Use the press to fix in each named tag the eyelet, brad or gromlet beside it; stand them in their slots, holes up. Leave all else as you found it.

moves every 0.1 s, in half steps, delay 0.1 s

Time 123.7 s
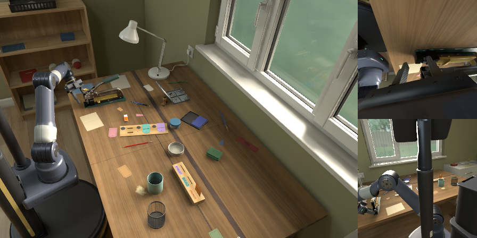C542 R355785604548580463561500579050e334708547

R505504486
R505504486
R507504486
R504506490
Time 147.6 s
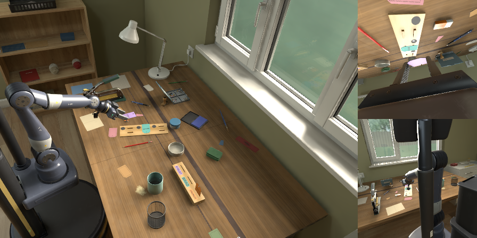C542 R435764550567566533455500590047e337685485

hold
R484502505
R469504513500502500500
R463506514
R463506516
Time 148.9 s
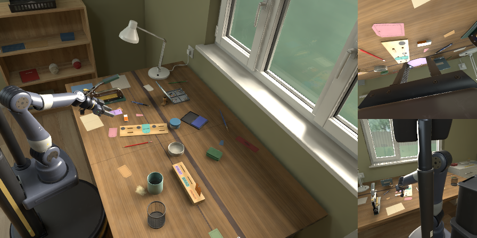C542 R410769561567567533456500590047e335686479

R433512531
R431512533
R431512533502498500500
R431512531
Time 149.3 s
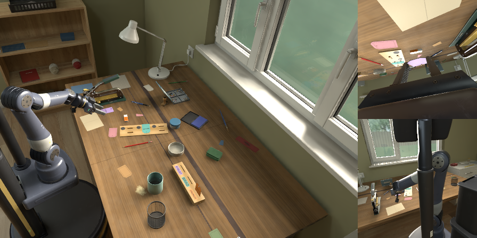C542 R394771568567567533456500590047e338685481

R431512531500500500500
R429512533
R429514533
R429512533
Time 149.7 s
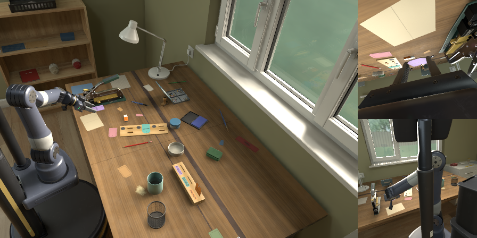C542 R377774576567566533456500590047e339685488

R431512531
R431512531
R431512531
R429512533
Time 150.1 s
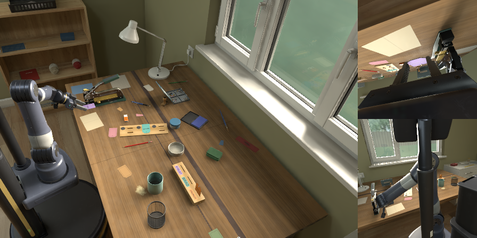C542 R361777582567566533456500590047e337686498

R429512533
R431512531
R431512531
R435510529
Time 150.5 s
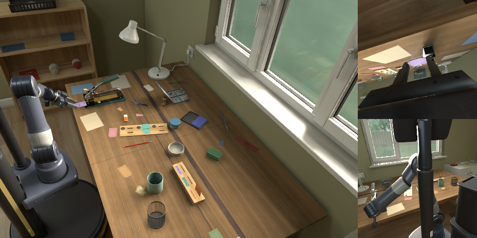C542 R347779589567566532456500590047e331688508

R457506524498500506500
R481502515495500512500
R500498508495498514500
R506496504495498512500
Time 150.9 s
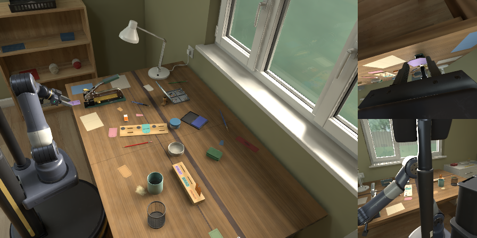C542 R339781593563572531456500590047e329689512

R510496502496500510500
R510496502496500510500
R510496502495500512500
R508498502495500512500
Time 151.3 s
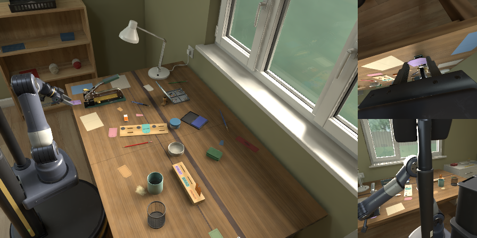C542 R341780594557577529456500590047e331689510

R508498500496500508500
R506498500496500506500
R506498500
hold
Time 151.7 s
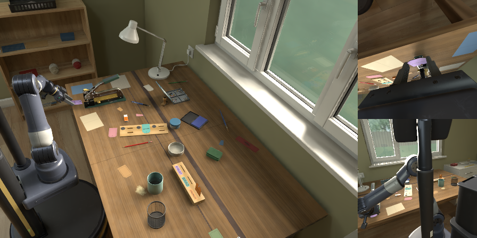C542 R342780595553581526456500590047e332688510

R502498498500500502500
hold
hold
hold
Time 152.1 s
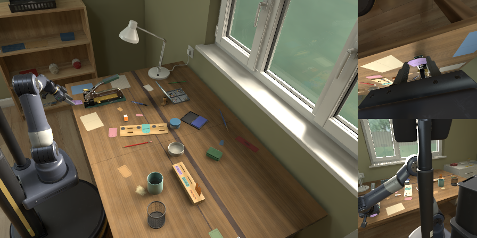C542 R342780595552581526456500590047e332688510

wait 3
R516502501
R530504503
R536502506498500504500
R532500505498500506500
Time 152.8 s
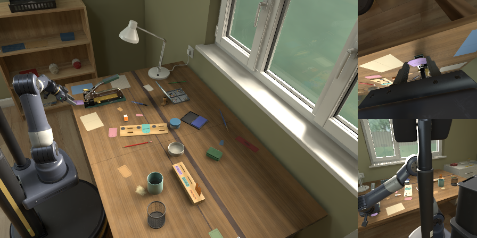C542 R347780596551582525456500590047e334688510

R524500507498500506500
R516498505498500506500
R510498502498500506500
R504498500498500504500
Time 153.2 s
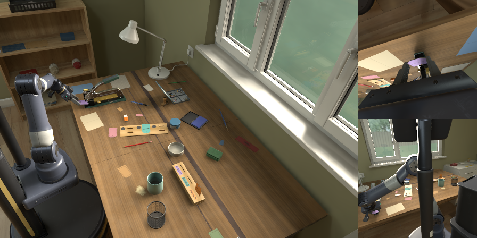C542 R351780597547585524456500590047e335688511

R500500498498500504500
R502500498498500506500
R502500498496500508500
R502498498496500508500
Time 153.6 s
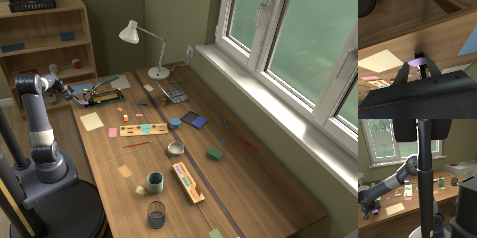C542 R351780597544587522456500590047e336688511

R502498498496500508500
R502498498496500508500
R502498498496502506500
R502500498498502506500
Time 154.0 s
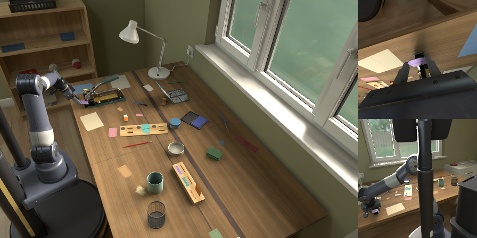C542 R351779598540589520456500590047e337688511

R502500498498500504500
hold
hold
hold
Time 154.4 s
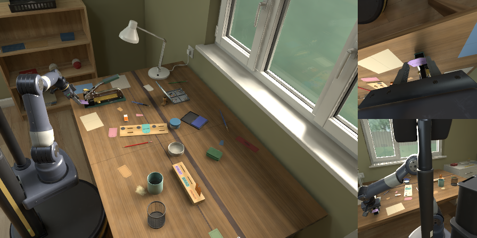C542 R351779598539590519456500590047e337688511

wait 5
R502500498498500504500
R504500498498500506500
R504498500498500508500
R504498500496502506500
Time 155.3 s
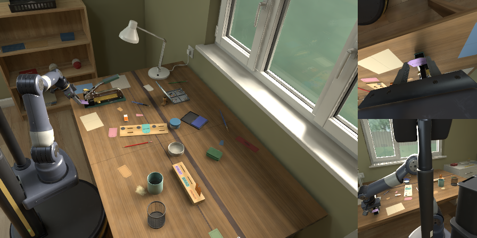C542 R352779598536592519455499589047e337688510

R502500500496502506500
R502500498498500506500
R502500498498500508500
R502498498496500508500
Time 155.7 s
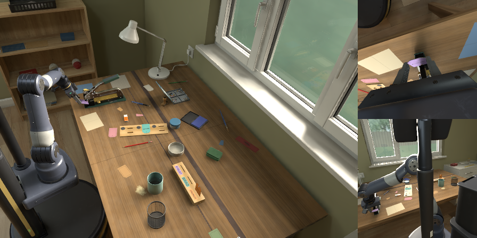C542 R352778598531594516456499590047e338688511

R502498500496500506500
R502500500498500504500
R502500498498500504500
hold
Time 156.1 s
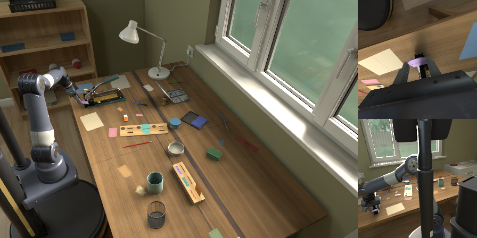C542 R352778598529595515456500590047e338689512

R502500498498500502500
R502500498498500502500
R502500500498500504500
hold
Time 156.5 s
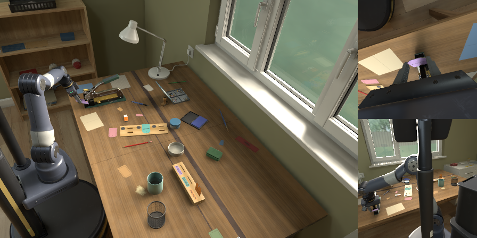C542 R352777598527595513456500590047e339689512

hold
R502502498500500502500
R502500498500500504500
R502500498498500504500
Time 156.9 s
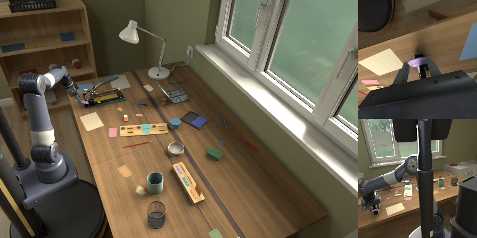C542 R352777598526596513456499590047e339689512

hold
R502502498498500502500
R502500498498500504500
hold
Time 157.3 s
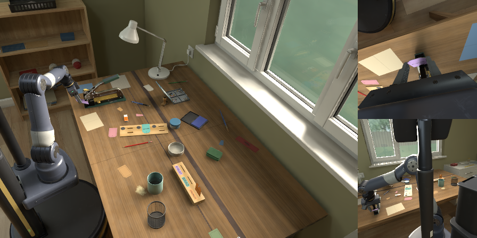C542 R353777598524596512456500590047e339689512

hold
R502502500498500502500
R502500500498500504500
hold
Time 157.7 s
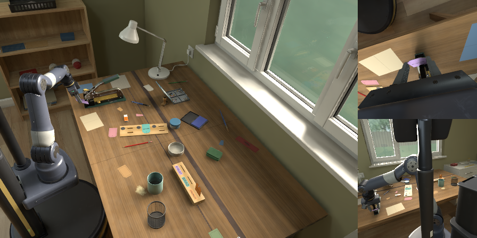C542 R353777598522597511456500590047e339689513

R502502498500500504500
hold
R502502498
R502500500498500502500
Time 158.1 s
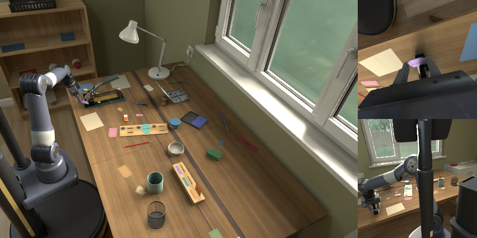C542 R353777598521597511456499590047e340689513

hold
R502502498
R502502498
hold
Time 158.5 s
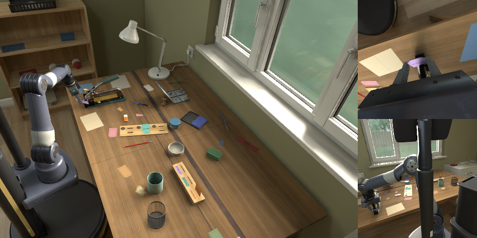C542 R353777598520597510456500590047e340689513

hold
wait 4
R500502498
R498502496
R494502496
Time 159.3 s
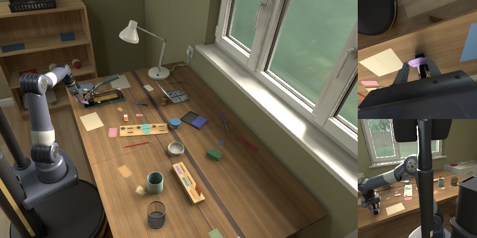C542 R353777598521597511456500590047e340689513

R494500494
R494500494
R494500496500500500500
R494500496502500496500
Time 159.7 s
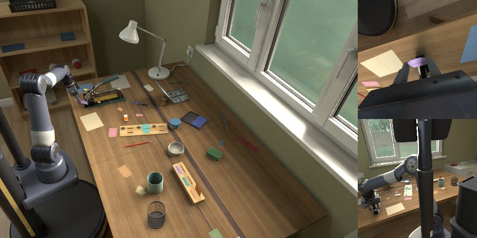C542 R351777597521597510456500590047e339689512

R494500496504500492500
R494500496506500490500
R494502496507500488500
R494504496507500486500
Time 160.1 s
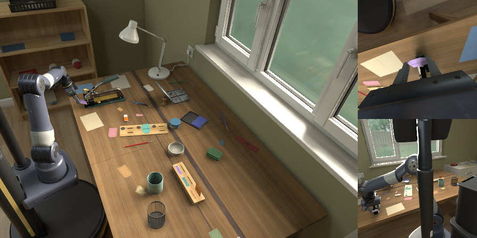C542 R350778597529595514456500590047e338688511

R494506498509500484500
R492506500509500482500
R492506500509500482500
R494508500509500482500
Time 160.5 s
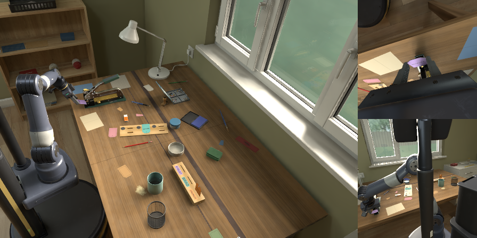C542 R348779597539590519456500590047e336688510

R496506498509500482500
R496506498509500482500
R496506500509500484500
R496506500506500490500
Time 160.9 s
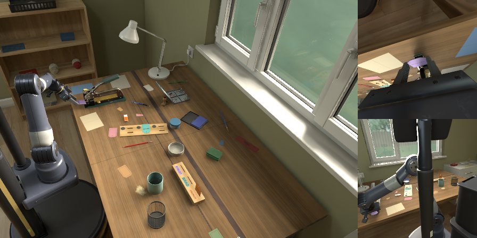C542 R347781597551582525456500590047e334689511

hold
R500500498500500498500
R500500498500500498500
hold
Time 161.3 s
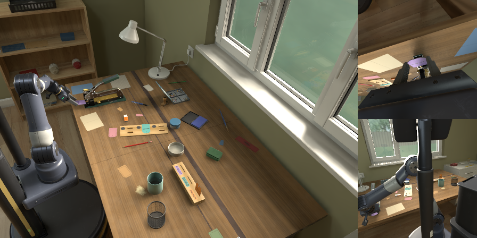C542 R347781597552581526456500590047e333689512

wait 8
R502498498
hold
hold
hold
R510500500502500498500
R518502505502498496500
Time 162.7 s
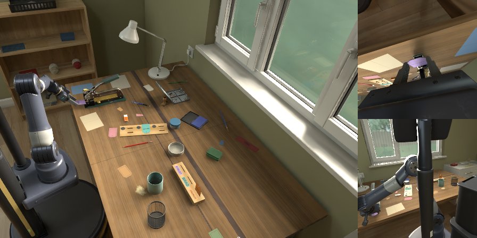C542 R347781597553581526456500590047e333689512

R516502505502498496500
R508498502
R504498500
R504498500
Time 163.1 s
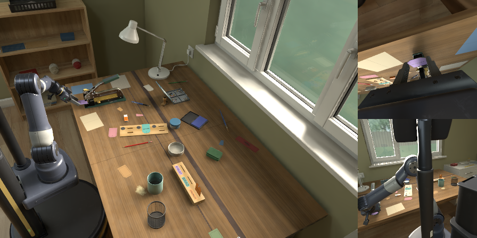C542 R350782598554579528455500589047e334689512

hold
hold
hold
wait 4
R498500498502500496500
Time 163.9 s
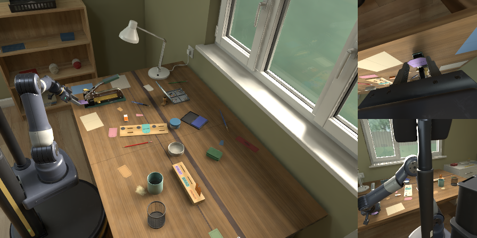C542 R350782598554579528455499589047e334689512

R496500498504502494500
R496502498504502490500
R502502500505500488500
R518502507505500488500
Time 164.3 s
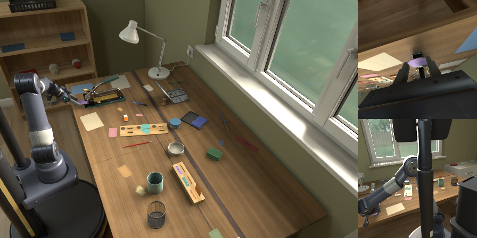C542 R349782598560575530456500590047e332689514

R535502514504500490500
R547502520504500494500
R551502522504500496500
R543500520502500496500
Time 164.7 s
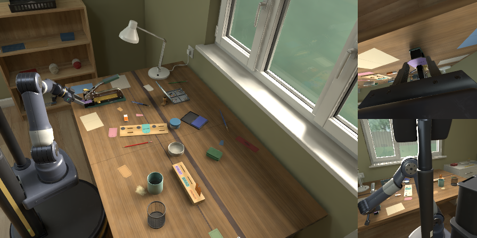C542 R358783602563571531456499590047e334690517

R533500515
R522498509
R512498505
R506498500
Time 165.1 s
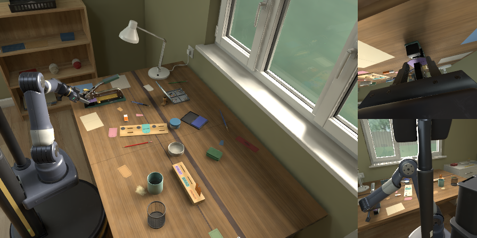C542 R363783605564570532456500590047e335691519

hold
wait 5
R502500500
R504500502
R506500502
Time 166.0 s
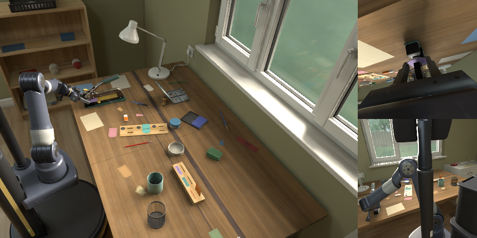C542 R364783605564570532456500590047e335691519

R506500500
R506500500
R506498500
hold
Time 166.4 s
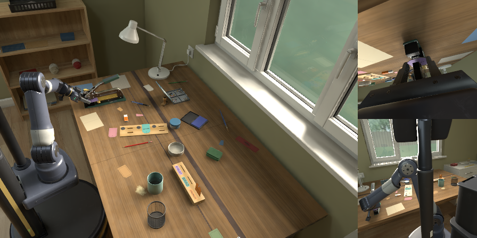C542 R365783606564570532456500590047e335691520

hold
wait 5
R498500498
R496500496
hold
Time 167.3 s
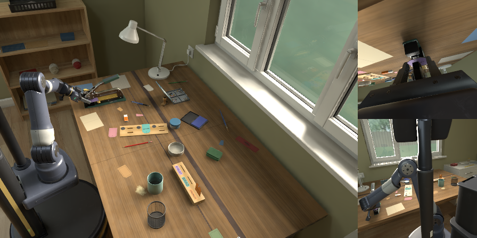C542 R364783606564570532456500590047e335691520

R498498496
R500498498
R504498500
R506500500
